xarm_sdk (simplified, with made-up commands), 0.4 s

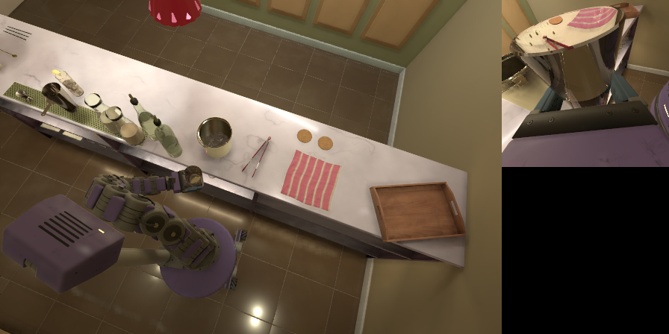R 348 108 198, 43 -85 -29, -89 -45 -1, 80. Base. Camera 53 -166 1339, 34 2 -94, 20 -98 5
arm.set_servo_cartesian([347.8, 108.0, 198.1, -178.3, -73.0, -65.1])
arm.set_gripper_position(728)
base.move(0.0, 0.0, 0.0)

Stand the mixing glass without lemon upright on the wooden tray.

arm.set_servo_cartesian([347.2, 106.7, 199.1, -178.1, -73.0, -65.2])
arm.set_gripper_position(640)
base.move(-22.1, -128.6, -0.1)
